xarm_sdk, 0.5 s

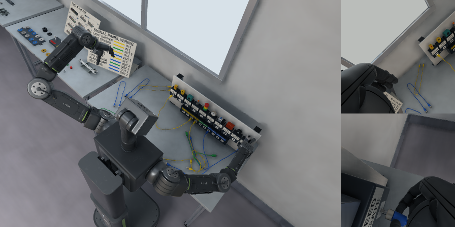R 686 -358 140, 52 59 -61, -3 -71 -71, 3, tips 14 27 91, 15 48 92, 5 38 53, -9 36 47, -18 36 43. L 290 444 587, 0 0 -100, -100 0 0, 81, tips 13 10 103, 18 -89 104, 3 -90 105, -11 -90 102, -24 -88 86. Base. Camera -249 -359 1390, 52 32 -79, 66 -74 13
right.set_servo_cartesian([685.5, -357.9, 140.2, -130.9, -20.7, -24.3])
right.set_gripper_position(35)
right.move_thumb(13.5, 27.1, 90.9)
right.move_index(15.3, 48.2, 91.9)
right.move_middle(5.5, 37.9, 52.5)
right.move_ring(-8.9, 36.0, 46.8)
right.move_little(-18.4, 35.5, 43.0)
left.set_servo_cartesian([289.6, 444.1, 587.2, 179.9, -0.1, -90.0])
left.set_gripper_position(850)
left.move_thumb(12.6, 10.4, 103.3)
left.move_index(17.7, -89.0, 104.2)
left.move_middle(3.3, -89.5, 105.2)
left.move_ring(-10.5, -90.1, 102.1)
left.move_little(-23.7, -87.9, 85.7)
base.move(0.0, 0.0, 0.0)

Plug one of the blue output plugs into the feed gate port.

right.set_servo_cartesian([687.9, -357.6, 140.5, -131.0, -20.8, -24.3])
right.set_gripper_position(0)
right.move_thumb(14.4, 34.1, 87.8)
right.move_index(17.2, 40.3, 87.9)
right.move_middle(5.5, 37.9, 53.5)
right.move_ring(-8.9, 36.0, 47.6)
right.move_little(-18.1, 35.5, 43.3)
left.set_servo_cartesian([289.3, 443.9, 587.3, 179.9, -0.1, -90.0])
base.move(-0.1, -0.1, 0.0)
